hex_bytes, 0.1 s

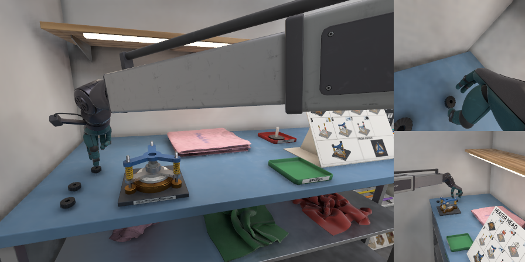R -314 244 535, 0 100 0, -54 0 84, 47, tips 15 16 122, 24 79 123, 6 79 123, -8 32 78, -18 32 71. Base. Camera 291, 1 26 96, 100 -2 0

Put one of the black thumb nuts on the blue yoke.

8007FF80E8008008007D3800800800800800800800800800800800800800800800800800800
